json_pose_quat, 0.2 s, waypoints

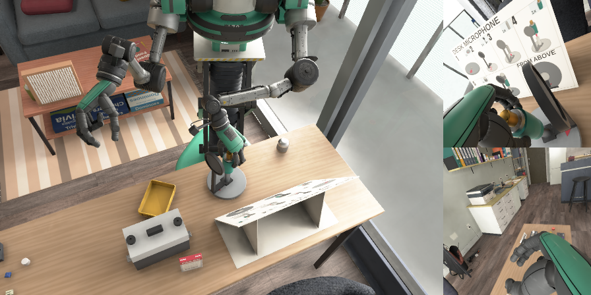R 622 -348 496, 69 30 -66, 41 -91 1, 27, tips 15 26 125, 24 67 126, 7 68 126, -10 40 66, -21 39 59. L 461 -23 163, 0 -1 -100, -68 -74 1, 42, tips 15 -18 125, 23 -76 125, 6 -75 126, -10 -41 66, -21 -39 59. Base. Camera 1107 -125 1109, -59 7 -80, 5 100 4
{"right": {"position": [0.622, -0.348, 0.496], "rotation": [0.083, -0.890, -0.191, -0.407], "gripper": 0.027, "thumb": [0.015, 0.026, 0.125], "index": [0.024, 0.067, 0.126], "middle": [0.007, 0.068, 0.126], "ring": [-0.010, 0.040, 0.066], "little": [-0.021, 0.039, 0.059]}, "left": {"position": [0.461, -0.023, 0.163], "rotation": [0.004, 0.932, -0.362, 0.000], "gripper": 0.042, "thumb": [0.015, -0.018, 0.125], "index": [0.023, -0.076, 0.125], "middle": [0.006, -0.075, 0.126], "ring": [-0.010, -0.041, 0.066], "little": [-0.021, -0.039, 0.059]}, "base": [0.000, 0.000, 0.000]}

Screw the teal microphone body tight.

{"right": {"gripper": 0.028, "thumb": [0.015, 0.026, 0.124], "middle": [0.007, 0.069, 0.125]}, "left": {"position": [0.460, -0.023, 0.163], "gripper": 0.025, "thumb": [0.016, -0.029, 0.123], "index": [0.023, -0.069, 0.124], "middle": [0.006, -0.069, 0.124], "ring": [-0.010, -0.041, 0.063], "little": [-0.020, -0.039, 0.056]}}
